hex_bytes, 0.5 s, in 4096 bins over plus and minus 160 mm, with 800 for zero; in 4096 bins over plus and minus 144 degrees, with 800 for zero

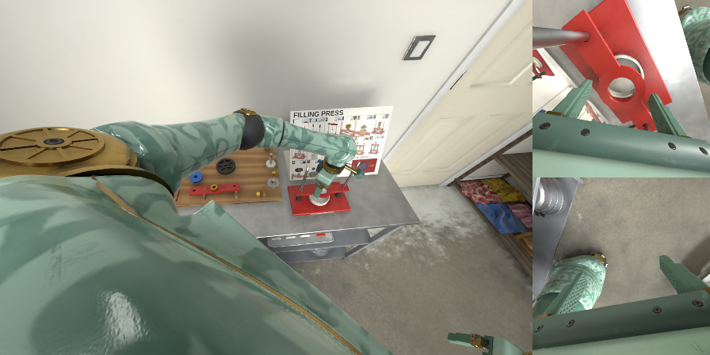R 548 638 -115, 0 100 0, 77 0 -64, 110. L 220 583 369, 0 100 0, -63 0 -78, 85. Base. Head 40 55. Camera 1481, 0 82 58, 100 0 0

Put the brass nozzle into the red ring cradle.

80080080080080080000067C945413802801757456800800800800800
